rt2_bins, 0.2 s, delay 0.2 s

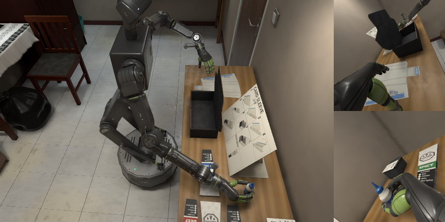R 608 -583 864, 96 22 -17, 23 -97 0, 32, tips 16 21 124, 21 68 125, 4 67 125, -13 66 122, -27 63 109. L 435 277 890, 11 -21 -97, -49 84 -24, 96, tips 15 12 123, 21 -106 124, 4 -106 125, -13 -107 122, -28 -104 102. Base. Camera 294 -1046 1901, -7 67 -74, 100 7 -3

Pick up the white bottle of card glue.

0 114 124 147 128 129 131 210 128 128 128 128 128 128 128 128 128 128 128 128 128 128 128 128 128 128 128 128 128 0 128 128 128 128 128 128 128 128 128 128 128 128 128 128 128 128 128 128
